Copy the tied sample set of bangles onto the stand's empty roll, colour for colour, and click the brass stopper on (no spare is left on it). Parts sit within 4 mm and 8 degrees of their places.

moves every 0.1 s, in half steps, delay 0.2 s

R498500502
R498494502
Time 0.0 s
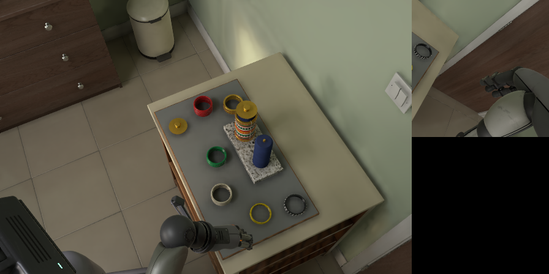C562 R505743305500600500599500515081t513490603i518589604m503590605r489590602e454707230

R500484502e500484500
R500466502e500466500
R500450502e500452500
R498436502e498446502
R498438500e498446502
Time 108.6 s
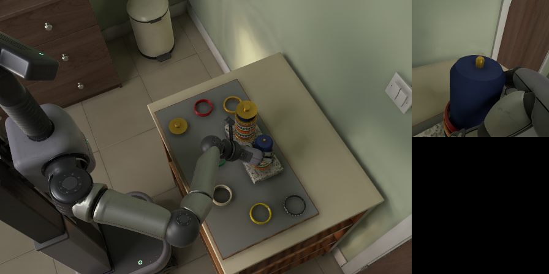C562 R535802392542575552582493443063t513501605i520576606m506578605r492535550e477749314

Rt500504500m500496500
R498496502t500501500m500499500
R498494502t500499500i500501500m500501500
R496492500t500498500i500503500m500502500
R483488486t500497500i500504500m500503500
R469484470t500496500i500505500m500504500e487498458
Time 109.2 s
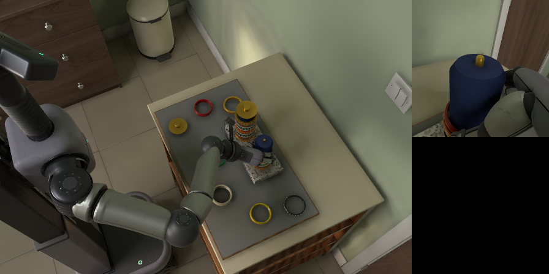C562 R535802392542575552582493443064t513501605i520576606m506579605r492535550e477749314

R449484450500504500500t500494500i500506500m500506500r500499502
R432488438500510500500t500495500i500506500r500499504
R417498432500518500500t500496500r500499504
R405510431500526498500r500500503
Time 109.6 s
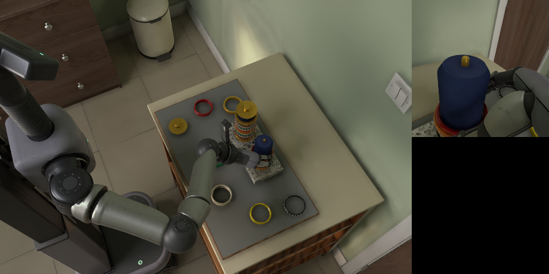C562 R531800388542575552582493443074t513496605i520582606m506583606r492535550e475748309

R397522430500532498500i500502500r500500502
R393528428500536500500e479526472
R399536430500536500500
R410542438500530500500
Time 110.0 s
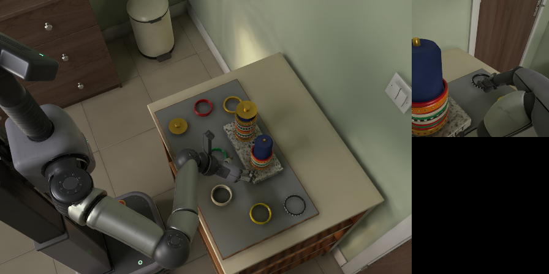C562 R517801376549574546574493433080t513493604i520584606m506586605r492534554e472749301

R425554447500524500500
R442564457498516500500
R465564474
R485554488
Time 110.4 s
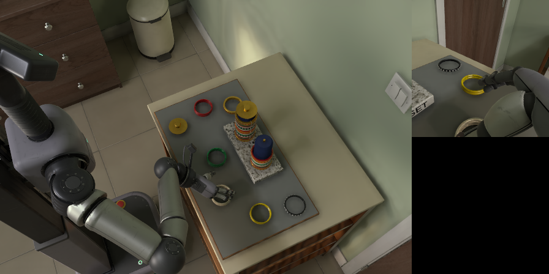C562 R501807364556574537560493421081t513492604i520586605m506586605r492534555e469754298

R498534498
hold
hold
hold
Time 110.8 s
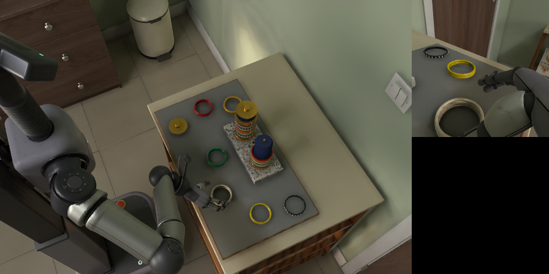C562 R497817361558574534557492418081t513492604i520586605m506586605r492534555e468758299

hold
R506508505
R513518509502500500500
R519526512
R521526512
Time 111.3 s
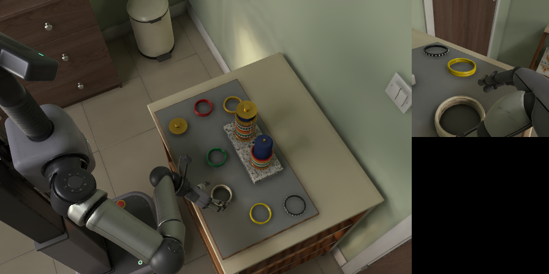C562 R498818361558574534557493419081t513492604i520586605m506586605r492534555e468758299

R513518509
hold
R502502502
hold
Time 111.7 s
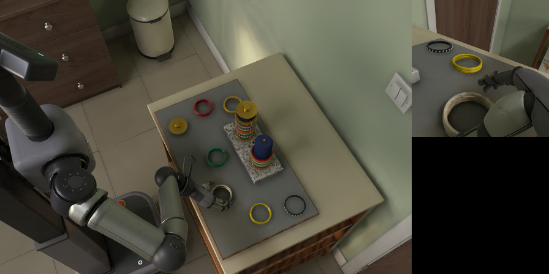C562 R501822363558574535557493418081t513492604i520586605m506586605r492534555e469759302

hold
Rt500506501i500495500m500496500
Rt500507501m500490500
Ri500495500
Rt500504500i500495500m500495500
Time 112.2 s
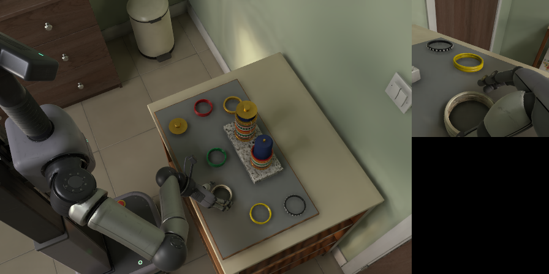C562 R501823363558574535558493418077t513495604i520583605m506584605r492534555e469760302

Rt500503500i500495500m500498500
Rt499500500i500499500
Rt500504501i500499501m500497500r500500499
Rr500500497
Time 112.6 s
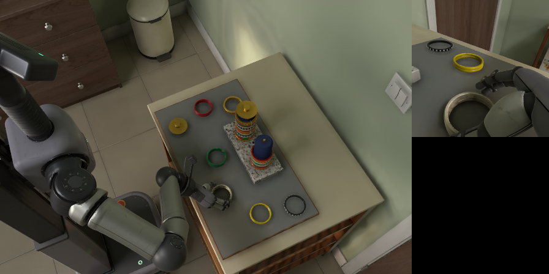C562 R501823363558574535558493418065t513499605i520577605m506578605r492534555e469760302

Rt500506500i500498500m500496499
R498498502t500504500
R498492502r500500498
R502476504t500504500m500495500r500500498
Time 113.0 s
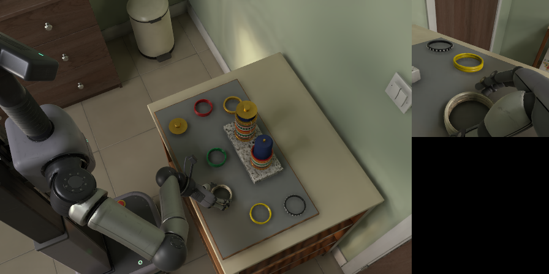C562 R501823363558574535558493418064t513500605i520576606m506577605r492534553e469760302

R507456509t500505500i500499500
R518426518500496500500r500501498e503472490
R529402527500492500500e504462486
R540386537500486500500e506454487
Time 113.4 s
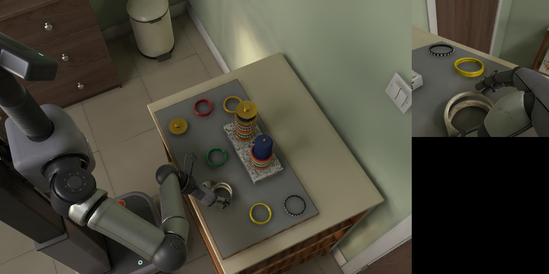C562 R502818364558574535558493419063t513500605i520576606m506577605r492534551e469758301

R549382544500480500500e507448491
R555382548500476500500e507448493
R559384551498474500500e507450495
R563392553498474500500
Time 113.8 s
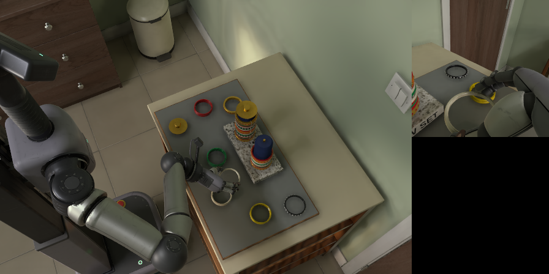C562 R509800370554574539564494424063t513500604i520575606m506577605r492535549e470751299

R564404555500474500500
R566422556500478500500
R564442555500480500500
R564466555500484498500
